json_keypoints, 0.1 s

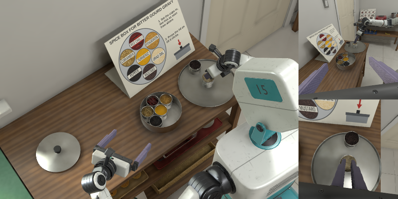R 575 -197 76, 42 3 -91, 9 -100 0, 16. L 365 332 322, 45 -77 -44, -85 -52 4, 128. Base. Camera -332 661 1785, 46 -27 -84, -54 -84 -2
{"right": {"points": [524.6, -201.0, 185.2, 573.1, -179.0, 76.2, 576.3, -215.0, 76.4]}, "left": {"points": [310.9, 424.4, 375.5, 302.4, 292.9, 325.5, 428.2, 370.5, 318.9]}, "base": [0.0, 0.0, 0.000]}

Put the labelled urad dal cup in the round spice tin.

{"right": {"points": [527.3, -201.1, 173.1, 576.1, -179.2, 64.2, 579.3, -215.1, 64.3]}, "left": {"points": [310.7, 424.4, 375.6, 302.2, 292.8, 325.6, 428.0, 370.4, 319.0]}, "base": [-0.1, 0.0, 0.000]}
